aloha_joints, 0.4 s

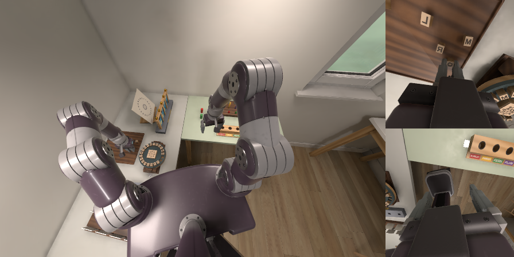R joints 4 3 42 109 0 27 -4, 358 -208 1009, 0 0 -100, 0 -100 0, 94. L joints 19 51 29 88 0 13 -29, 422 313 827, 0 0 -100, -16 -99 0, 16. Torso joints 788. Base. Camera 9 -15 1648, 50 -12 -86, -23 -97 0
[0.332, 0.883, 0.499, 1.529, 0.005, 0.226, -0.501, 0.17, 0.065, 0.048, 0.729, 1.896, 0.001, 0.468, -0.066, 1.00, 0.788, 0.000, 0.000, 0.000]

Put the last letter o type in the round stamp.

[0.329, 0.833, 0.497, 1.564, 0.004, 0.243, -0.498, 0.00, 0.066, 0.048, 0.729, 1.897, 0.001, 0.468, -0.066, 1.00, 0.788, 0.000, 0.000, -0.001]
